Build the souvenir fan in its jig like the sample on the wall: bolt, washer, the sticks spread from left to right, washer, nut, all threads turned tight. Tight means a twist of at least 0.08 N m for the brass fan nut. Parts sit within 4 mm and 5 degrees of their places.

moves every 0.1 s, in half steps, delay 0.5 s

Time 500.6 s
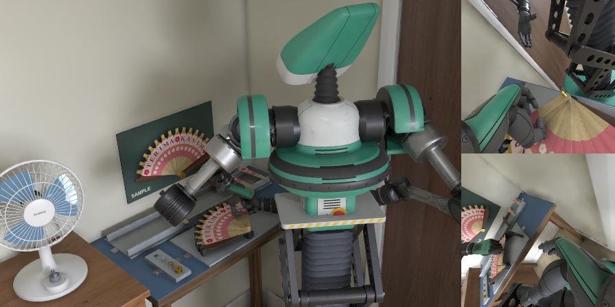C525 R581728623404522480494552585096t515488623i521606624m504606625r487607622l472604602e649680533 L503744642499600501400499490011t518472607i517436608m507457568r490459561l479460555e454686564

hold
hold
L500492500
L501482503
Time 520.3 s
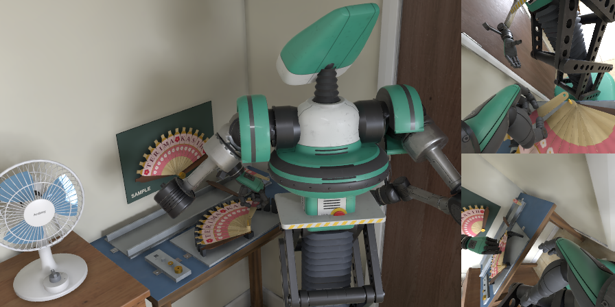C525 R581728622404522480494552585096t515488623i521606624m504606625r487607622l472604602e649680533 L511737641500600500403500526009t517471606i518437608m507456569r490459561l478460555e453687576

L491508500508500502500
L493510501508500502500
L496512500
L500512500503500499500
L500510500
L500508500
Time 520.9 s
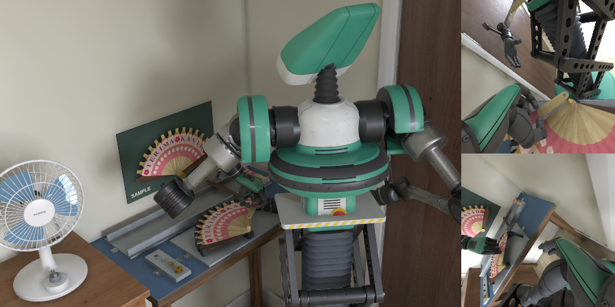C525 R581728623404522480494552585096t515488623i521606624m504606625r487607622l472604602e649680533 L510737641500600503403499525009t517471606i518437608m507456569r490459561l478460555e452686574

hold
hold
hold
L500506500
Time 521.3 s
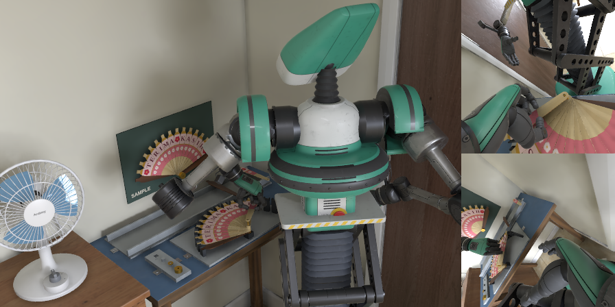C525 R581728623404522480494552585096t515488623i521606624m504606625r487607622l472604602e649680533 L509740641500600506403498526009t517471606i518437608m507456569r490459561l478460555e452686573

L500512500
L500514500497500501500
L500512500
Lt500499500i500501500
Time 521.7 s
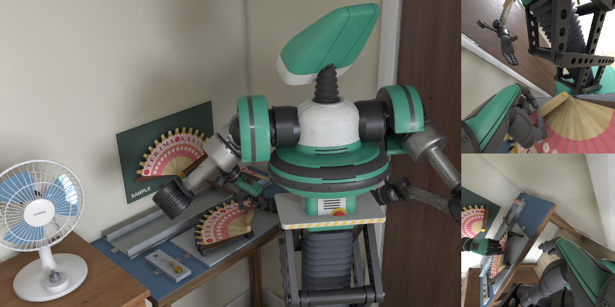C525 R581728623404522480494552585096t515488623i521606624m504606625r487607622l472604602e649680533 L509740641500600506403498526009t517471606i518437608m507456569r490459561l478460555e452686573

Lt500501500i500499500
L500502500t500502500i500498500
Lt500503500i500498500
Lt499506501i499493500m500500502r500500502l500500502
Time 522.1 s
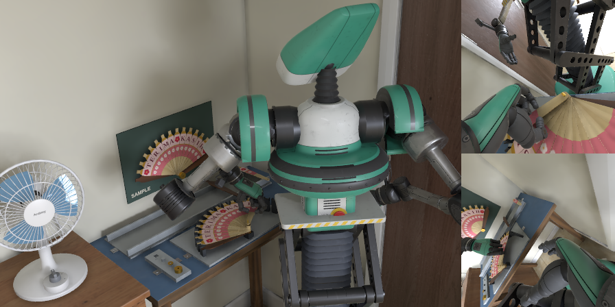C525 R581728623404522480494552585096t515488623i521606624m504606625r487607622l472604602e649680533 L509743641499600505403498526009t517471606i518437608m507456569r490459561l478460555e453687574

Lt499503500i499494499m500500504
Lm500500504r500500502
L500500500r500500502l500500502
Lm500500502r500500502
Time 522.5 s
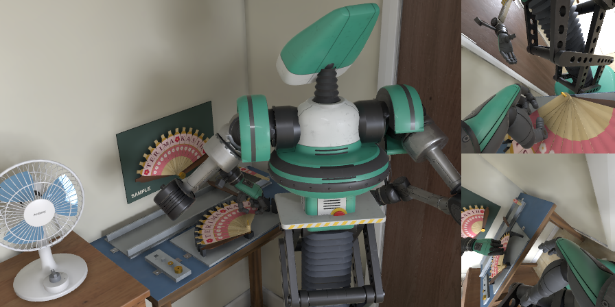C525 R581728622404522480494552585096t515488623i521606624m504606625r487607622l472604602e649680533 L509743641499600505403498526012t517473606i518436608m507456569r490459561l478460555e453687574

hold
Lr500501501l501501501
Lr500501501
L500500500
L500494500
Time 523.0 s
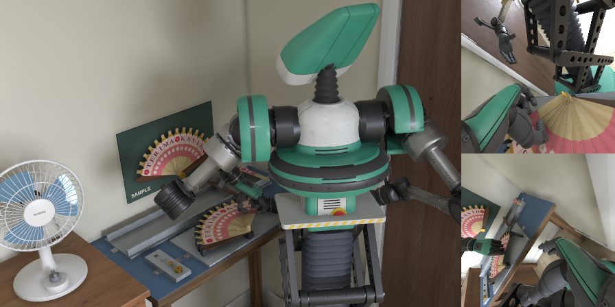C525 R581728623404522480494552585096t515488623i521606624m504606625r487607622l472604602e649680533 L509743641499600505403498526018t516476606i517430607m507456574r490460565l479461559e453687574

L499484502
L501474507500496500500
L503468520500492500500
L509470539500486500500
L511476560498480499500
L514488583498472499500
L516498597498466499500
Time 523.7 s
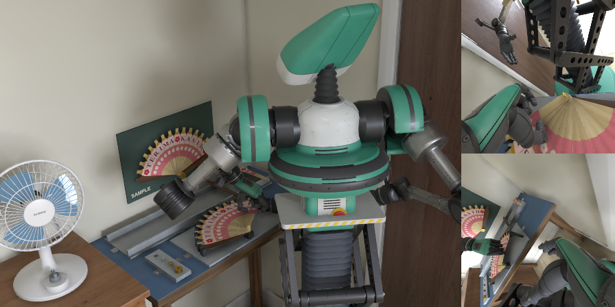C525 R581728623404522480494552585096t515488623i521606624m504606625r487607622l472604602e649680533 L509741642499600505403498525018t517476606i517430607m507456574r490460566l479461559e452686574

L519502603498462499500
L519504603500462500500
L521504604501462498500
L518504605501462498500
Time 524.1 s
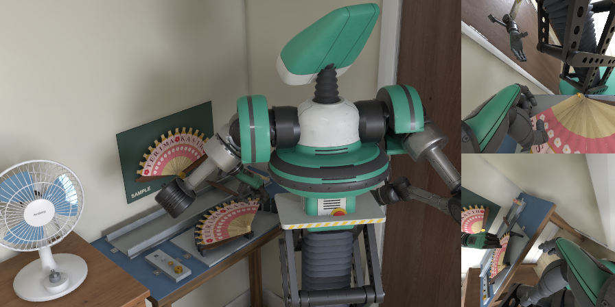C525 R581728622404522480494552585096t515488623i521606624m504606625r487607622l472604602e649680533 L511735651499600504401498514018t517476606i517430607m507456574r490460566l479461559e455690582

L518504605500462500500e552516564
L518504605500462500500
L520504606500462500500
L518504605500462500500
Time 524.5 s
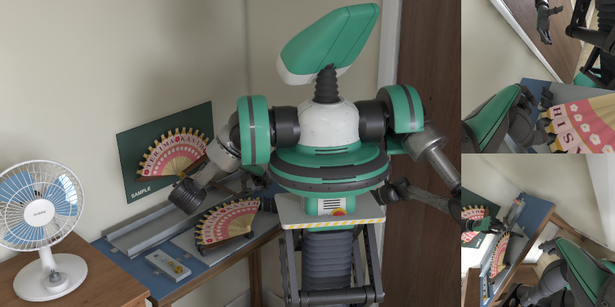C525 R581728623404522480494552585096t515488623i521606624m504606625r487607622l472604602e649680533 L515735672499600502401499487018t516476606i517430607m507456574r490460566l479461559e464695595

L517506603500462500500
L514510601500464500500
L506520590502470501500
L496530575502478501500
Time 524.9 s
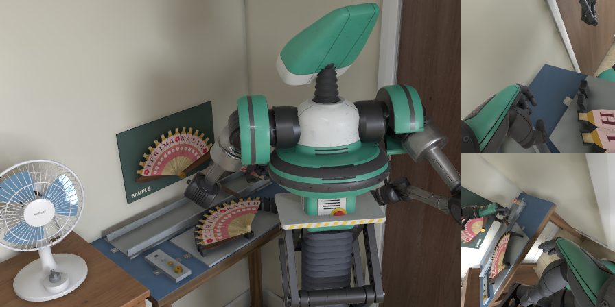C525 R581728623404522480494552585096t515488623i521606624m504606625r487607622l472604602e649680533 L519735694499600501408500461018t516476606i517430607m507456574r490460566l479461559e475697609

L484538559502486501500
L475540546
L474534531
L477524522
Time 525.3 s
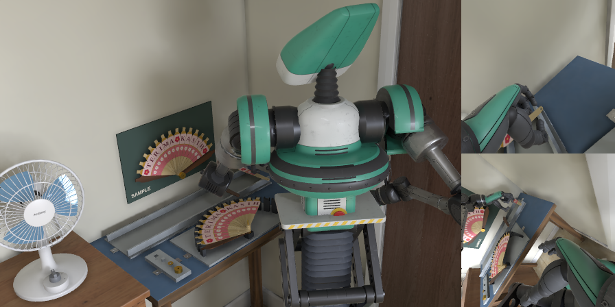C525 R581728623404522480494552585096t515488623i521606624m504606625r487607622l472604602e649680533 L523737715500600499421500439018t516476606i517430607m507456574r490460566l479461559e485693622

L486512513
L491504509
hold
hold
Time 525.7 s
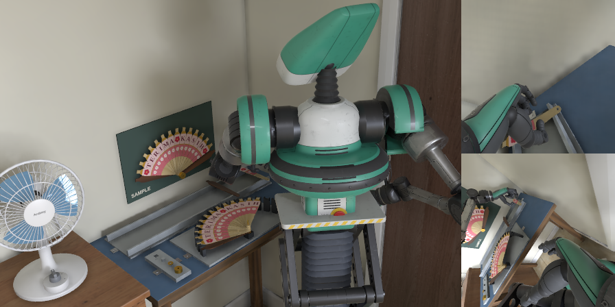C525 R582728623404522480494552585096t515488623i521606624m504606625r487607622l472604602e649680533 L520744726500600499426500433018t516476606i517430607m507456574r490460566l479461559e490688630

hold
hold
hold
L496504503500498500500
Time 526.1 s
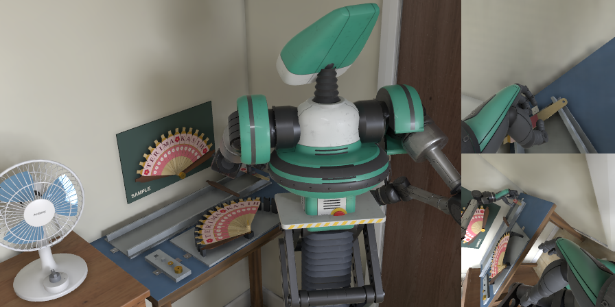C525 R582728623404522480494552585096t515488623i521606624m504606625r487607622l472604602e649680533 L517745729500600500426500433018t516476606i517430607m507456574r490460566l479461559e491686633

L493508505
L490514506
L493518505
L495516504
L499512502
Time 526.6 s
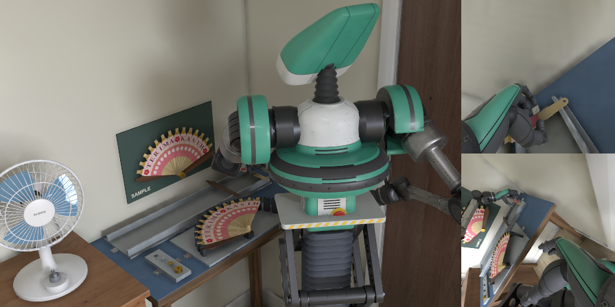C525 R582728623404522480494552585096t515488623i521606624m504606625r487607622l472604602e649680533 L517746729500600500426500432018t516476606i517430607m507456574r490460566l479461559e491686633

hold
hold
hold
Lt501495500i501505500
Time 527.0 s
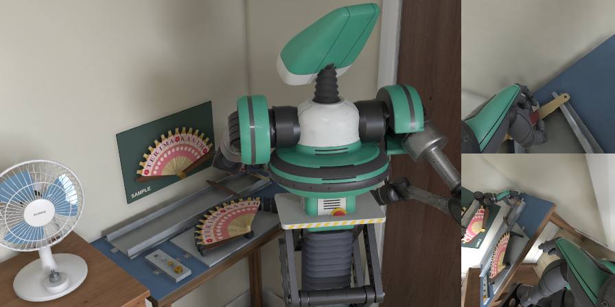C525 R581728623404522480494552585096t515488623i521606624m504606625r487607622l472604602e649680533 L515749731500600500427500432018t516476606i517430607m507456574r490460566l479461559e493685634

hold
Li501505500
Li500505500
Lt500499500i500505500
Lt500498500i500505500
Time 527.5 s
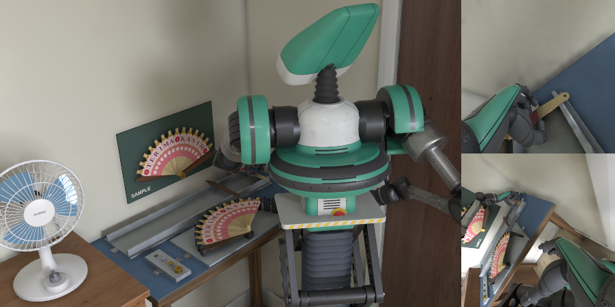C525 R581728623404522480494552585096t515488623i521606624m504606625r487607622l472604602e649680533 L515750731500600500427500432016t517475607i517431607m507456574r490460566l479461559e493684635

Lt500501499i500501499
Lt500499499i500501499m500500497r500500498l500500498
Lt500497499i500503499r500500497
L500502500m500500497r500500497l500500497
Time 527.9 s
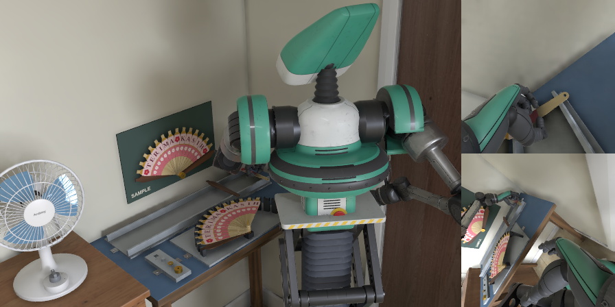C525 R581728623404522480494552585096t515488623i521606624m504606625r487607622l472604602e649680533 L515750731500600500427500432010t517471607i518437608m507456574r490460566l479461559e493684635

Lm500500497r500499498l500499498
Lr500499498l500499498
hold
L500498500
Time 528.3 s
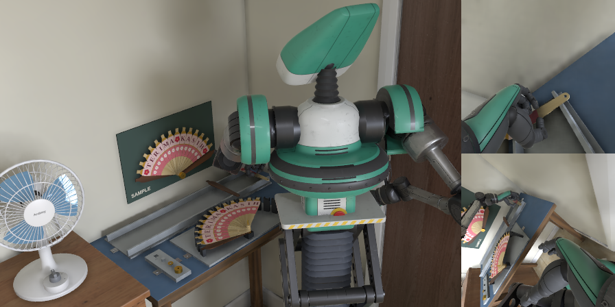C525 R581728623404522480494552585096t515488623i521606624m504606625r487607622l472604602e649680533 L515750731500600500427500432009t517471607i518437608m507456572r490460564l479461558e493684635

L500492500
L499478502
L499460502
L499448497
L499442488500504500500
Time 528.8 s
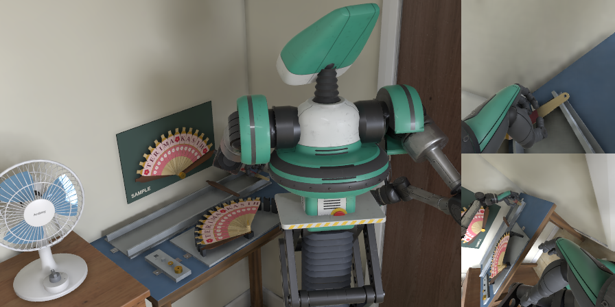C525 R581728622404522480494552585096t515488623i521606624m504606625r487607622l472604602e649680533 L515749731500600500427500432009t517471607i518437608m507456569r490459561l478460555e493685635

L499450472500510500500
L501464453498518499500
L499480429498526499500
L500490411499534497500
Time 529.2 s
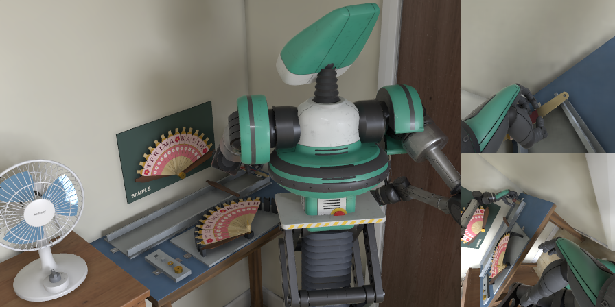C525 R582728623404522480494552585096t515488623i521606624m504606625r487607622l472604602e649680533 L515744731500600500427500432009t517471607i518437609m507456569r490459561l478460555e490685633

L499498400499538497500
L500502395498540499500
L500504395498540499500
L501504396498540499500
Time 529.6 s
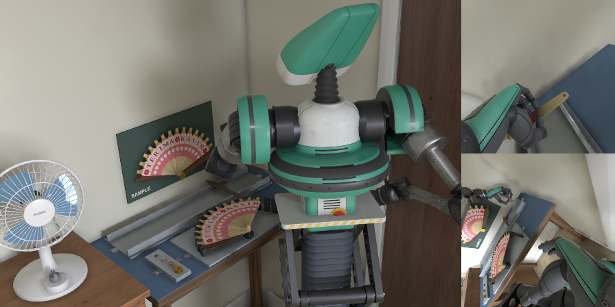C525 R582728623404522480494552585096t515488623i521606624m504606625r487607622l472604602e649680533 L515734723499600500421500439009t517471607i518437609m507456569r490459561l478460555e484689626

L501502396498540499500
L500502395498540499500
L500504395498540499500
L500504395499540497500
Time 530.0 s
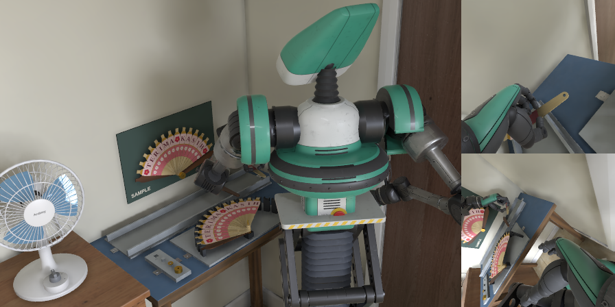C525 R581728623404522480494552585096t515488623i521606624m504606625r487607622l472604602e649680533 L515734700500600501406500465009t517471607i518437609m507456569r490459561l478460555e475695613

L500502395499540497500
L500502395498538499500
L501504396498538499500
L502504399498538499500
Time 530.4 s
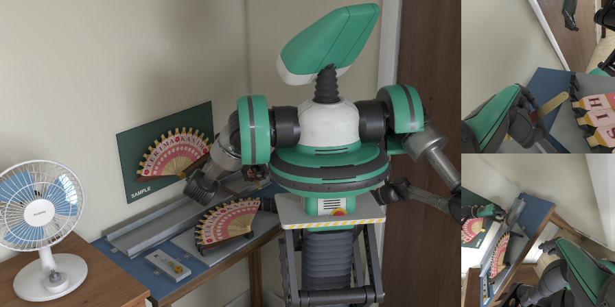C525 R582728623404522480494552585096t515488623i521606624m504606625r487607622l472604602e649680533 L514734681499600501401499489009t517471607i518437609m507456569r490459561l478460555e467696601

L501506410498534499500
L499508427498528499500
L500510450498520499500
L501508473498512499500
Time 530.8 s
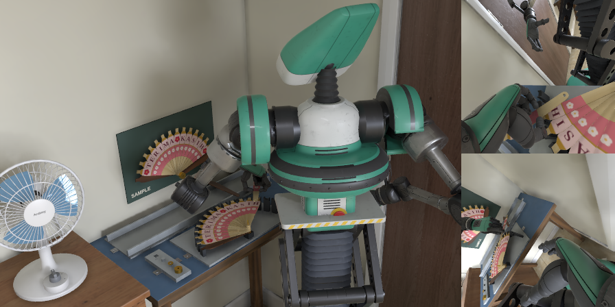C525 R581728623404522480494552585096t515488623i521606624m504606625r487607622l472604602e649680533 L514735660500600501401500517009t517471607i518437609m507456569r490459561l478460555e460693589

L500508487
hold
hold
hold
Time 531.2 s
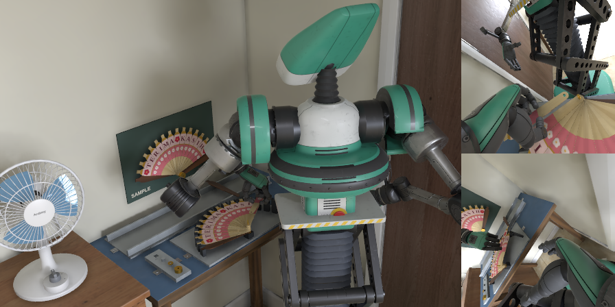C525 R581728622404522480494552585096t515488623i521606624m504606625r487607622l472604602e649680533 L514736642500600501408500539009t517471607i518437609m507456569r490459561l478460555e455689581

hold
hold
hold
hold
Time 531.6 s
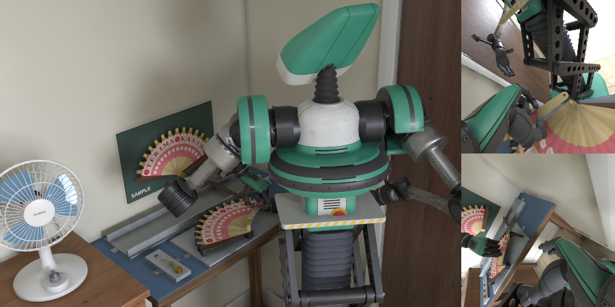C525 R581728623404522480494552585096t515488623i521606624m504606625r487607622l472604602e649680533 L514737640500600500409500542009t517471607i518437609m507456569r490459561l478460555e455689580

L497502501502502501500
L495504502504502500500i501504498m500500499
L492506502505502498500
L490508501505502498500
L493512501
L498512499503500499500
L503510499
L502508501
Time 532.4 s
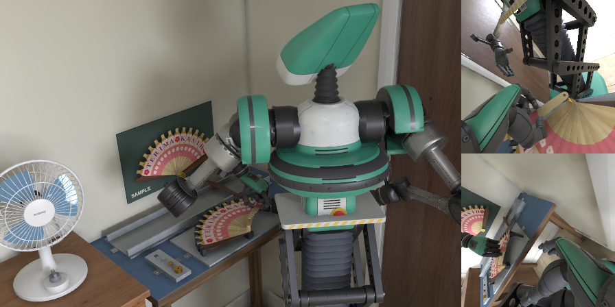C525 R581728623404522480494552585096t515488623i521606624m504606625r487607622l472604602e649680533 L513737640500600502410499543009t517471607i518437608m507456568r490459561l478460555e454689580

hold
L500502500
hold
hold
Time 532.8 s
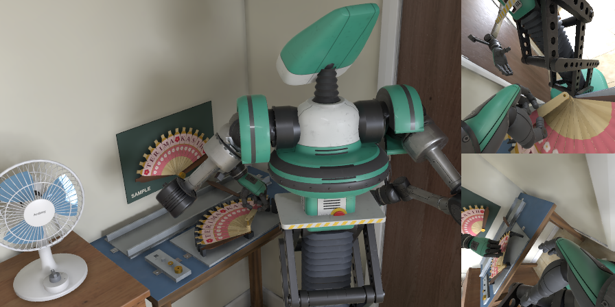C525 R581728623404522480494552585096t515488623i521606624m504606625r487607622l472604602e649680533 L512739640501600504410499543009t517471607i518437608m507456568r490459561l478460555e454688578

L500496500
L500490500
L500486500
L500488500
L500492500
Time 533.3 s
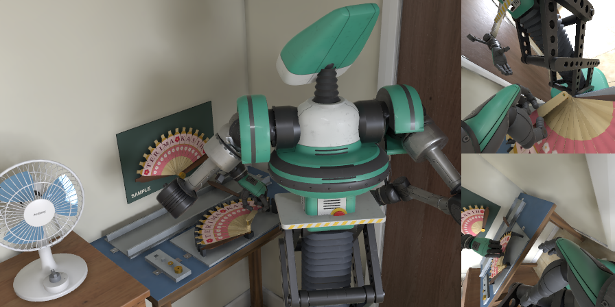C525 R581728623404522480494552585096t515488623i521606624m504606625r487607622l472604602e649680533 L513740640501600504410499543009t518471607i518437608m507456568r490459561l478460555e454689578

hold
hold
hold
hold
